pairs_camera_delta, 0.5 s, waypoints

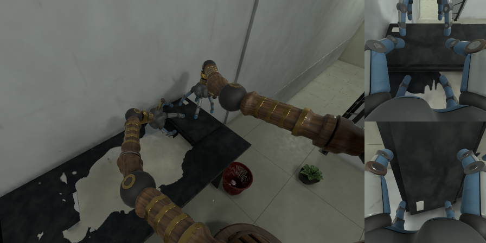R 95 -95 1197, -22 79 58, -97 -23 -6, 195, tips 0 -110 179, 109 0 179, 0 109 179, -109 0 179. L -60 -18 1095, 64 3 77, 76 -18 -62, 140, tips 0 80 179, 80 0 179, 0 -80 179, -80 0 179. Camera 1620, 1 -69 -72

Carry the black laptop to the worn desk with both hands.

R: position x=+1 y=+10 z=+11 rotation rx=-0.4 ry=+0.2 rz=-0.3 | L: position x=+8 y=+7 z=+18 rotation rx=+0.0 ry=-0.1 rz=+0.0 grip=-1 thumb thumb_x=+0 thumb_y=+0 thumb_z=-1 index index_x=+0 index_y=+0 index_z=+0 middle middle_x=+0 middle_y=+0 middle_z=+0 ring ring_x=+0 ring_y=+0 ring_z=+0
